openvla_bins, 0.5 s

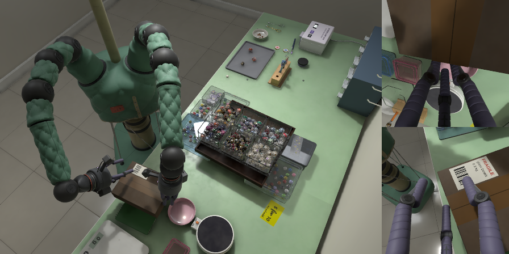R -260 166 1148, 60 -17 78, 80 10 -59, 59. L -83 273 1085, -11 72 68, -7 -69 72, 18. Camera 1144, -6 -58 -81

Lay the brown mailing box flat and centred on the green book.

122 153 150 128 128 127 147 123 152 150 128 127 126 48
